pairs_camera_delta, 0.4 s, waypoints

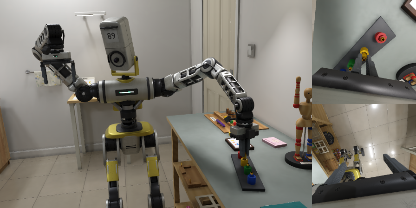R -424 -105 1164, 5 97 24, -99 8 -11, 110. L 374 206 1111, 7 98 20, 92 -14 36, 13. Base. Camera 559, -5 -97 -24

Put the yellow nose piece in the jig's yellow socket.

R: position x=+0 y=+0 z=+0 | L: position x=+1 y=+16 z=+4 rotation rx=-0.3 ry=+0.1 rz=-0.4 grip=-13 | base forward=+0 left=+0 turn_left=+0.0
